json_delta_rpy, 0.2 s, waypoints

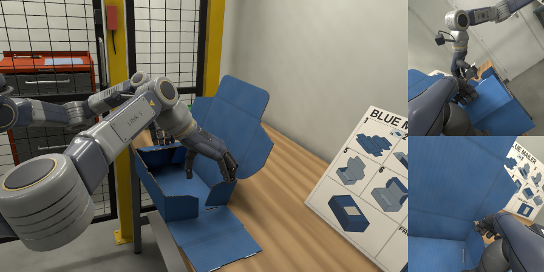R 631 -74 946, 5 8 -100, 98 -19 3, 75, tips 15 2 124, 21 92 126, 4 92 125, -12 93 122, -27 91 109. L 533 129 942, 12 -47 -87, -20 85 -49, 61, tips 15 -8 125, 21 -85 125, 4 -84 125, -13 -85 122, -27 -88 110. Base. Camera 453 -671 1321, 24 88 -40, 97 -24 6

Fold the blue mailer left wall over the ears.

{"right": {"position": {"x": -6.6, "y": -1.8, "z": -11.1}, "rotation": {"roll": 0.0, "pitch": 0.1, "yaw": -0.1}, "grip": 0.78, "thumb": {"thumb_x": 0.1, "thumb_y": -0.7, "thumb_z": -0.2}, "index": {"index_x": 0.0, "index_y": 0.8, "index_z": -0.7}, "middle": {"middle_x": 0.0, "middle_y": -0.2, "middle_z": 0.1}, "ring": {"ring_x": 0.0, "ring_y": -0.2, "ring_z": 0.0}, "little": {"little_x": -0.9, "little_y": 3.4, "little_z": -1.5}}, "left": {"position": {"x": 0.1, "y": 0.5, "z": -1.8}, "rotation": {"roll": 0.3, "pitch": 0.2, "yaw": 0.0}, "grip": 0.62, "thumb": {"thumb_x": 0.1, "thumb_y": -0.1, "thumb_z": 0.0}, "index": {"index_x": 0.0, "index_y": -0.2, "index_z": 0.0}, "middle": {"middle_x": 0.1, "middle_y": 2.5, "middle_z": 0.0}, "ring": {"ring_x": 0.0, "ring_y": -0.2, "ring_z": 0.0}, "little": {"little_x": 0.1, "little_y": 0.0, "little_z": 0.1}}}
